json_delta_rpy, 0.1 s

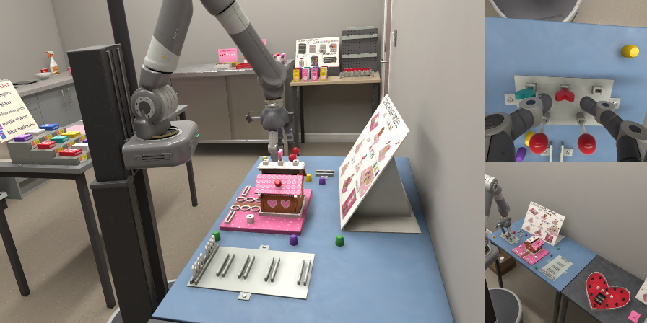R 443 83 69, 1 3 -100, 23 97 3, 37, tips 0 -31 176, 30 125 157, 0 29 178, -30 123 158. Base. Camera 410 -1261 546, -6 94 -34, 100 4 -9

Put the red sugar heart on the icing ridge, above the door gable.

{"arm": {"position": {"x": 0.2, "y": -0.4, "z": -5.3}}}
